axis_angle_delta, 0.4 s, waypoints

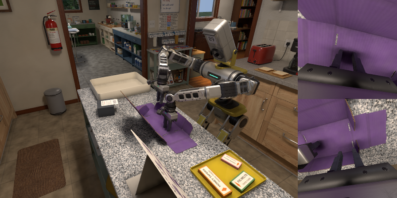R 489 -79 956, 10 0 -99, -1 -100 0, 30. L 531 81 856, 11 0 -99, -1 -100 0, 30. Base. Camera 1037 826 1529, -41 -78 -47, -89 46 -1

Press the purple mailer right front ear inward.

right position: 0.1 0.0 -0.1; rotation: -0.11 0.97 -0.21 0.1
left position: -0.1 0.1 4.4; rotation: 0.32 0.95 -0.03 0.4
base: 0.0 0.0 0.0
